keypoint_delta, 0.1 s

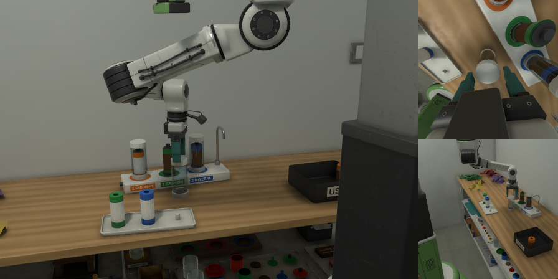R -112 463 1386, 0 100 0, 13 0 99, 67. Base. Camera 613, 0 28 96, 100 2 0

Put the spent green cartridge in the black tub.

R491471520501499500501500500 B500500500
